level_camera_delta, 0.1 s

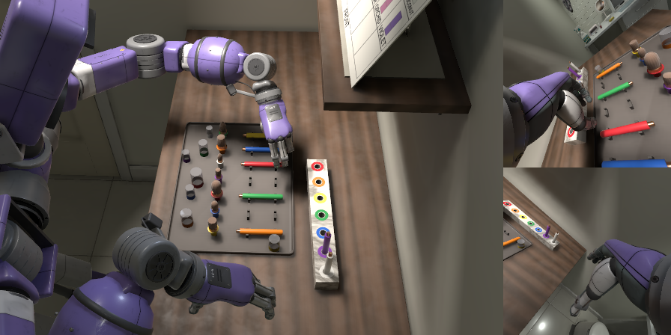R -43 793 376, 0 100 0, 99 0 13, 96, tips 15 -12 123, 21 106 124, 4 106 125, -13 107 122. L 54 972 851, 17 97 -15, -22 19 96, 34, tips 15 -23 124, 24 -72 126, 6 -71 125, -10 -41 66. Base. Camera 1055, -1 77 64, 100 1 0

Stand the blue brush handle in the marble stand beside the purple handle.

R500500500 L484508527510512489501t500501500i500500500m500501500r500500500
